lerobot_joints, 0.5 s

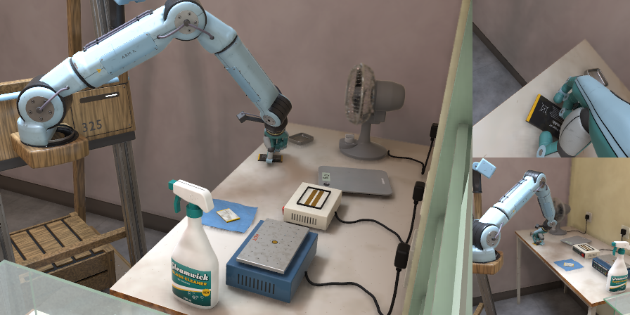R joints -58 54 8 89 -128 -38 65, 436 571 -2, 0 0 -100, -71 71 0, 33, tips 15 14 109, 15 79 109, 6 44 74, -10 40 66, -22 40 59. Torso joints 510. Camera 1583 -497 692, -71 58 -40, 62 78 3
{"j1.pos": -58.0, "j2.pos": 53.6, "j3.pos": 7.8, "j4.pos": 88.5, "j5.pos": -128.3, "j6.pos": -38.2, "j7.pos": 65.4, "grip.pos": 34, "thumb_x.pos": 15.3, "thumb_y.pos": 14.1, "thumb_z.pos": 108.6, "index_x.pos": 15.4, "index_y.pos": 79.4, "index_z.pos": 109.4, "middle_x.pos": 6.0, "middle_y.pos": 43.9, "middle_z.pos": 73.9, "ring_x.pos": -10.0, "ring_y.pos": 40.2, "ring_z.pos": 66.0, "little_x.pos": -21.7, "little_y.pos": 39.6, "little_z.pos": 59.0, "t1.pos": 509.6}

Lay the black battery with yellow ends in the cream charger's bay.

{"j1.pos": -57.9, "j2.pos": 53.9, "j3.pos": 7.9, "j4.pos": 88.6, "j5.pos": -128.1, "j6.pos": -38.0, "j7.pos": 65.0, "grip.pos": 13, "thumb_x.pos": 16.1, "thumb_y.pos": 21.4, "thumb_z.pos": 106.7, "index_x.pos": 16.1, "index_y.pos": 72.2, "index_z.pos": 106.6, "middle_x.pos": 6.0, "middle_y.pos": 43.9, "middle_z.pos": 71.4, "ring_x.pos": -10.0, "ring_y.pos": 40.2, "ring_z.pos": 63.5, "little_x.pos": -20.7, "little_y.pos": 39.5, "little_z.pos": 57.0, "t1.pos": 509.6}
